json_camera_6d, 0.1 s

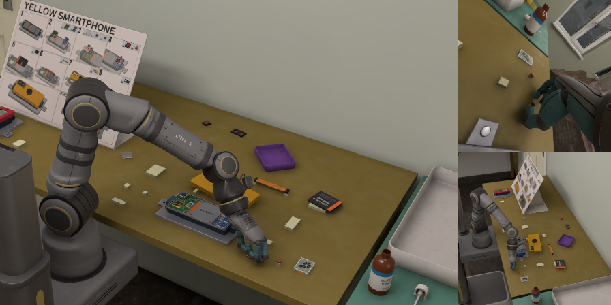R 48 234 1496, -6 85 53, 64 44 -63, 12, tips 15 22 91, 14 56 92, 5 37 62. Base. Camera 991, 6 -85 -53
{"arm": {"position": [0.048, 0.234, 1.496], "rotation": [0.766, -0.305, 0.566, 0.641, 0.439, -0.630], "gripper": 0.012, "thumb": [0.015, 0.022, 0.091], "index": [0.014, 0.056, 0.092], "middle": [0.005, 0.037, 0.062]}, "base": [0.000, 0.000, 0.000]}

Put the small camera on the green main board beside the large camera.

{"arm": {"position": [0.048, 0.234, 1.497], "rotation": [0.766, -0.306, 0.566, 0.641, 0.439, -0.630], "gripper": 0.009, "thumb": [0.014, 0.024, 0.091], "index": [0.014, 0.053, 0.092], "middle": [0.005, 0.037, 0.062]}, "base": [0.000, 0.000, 0.000]}
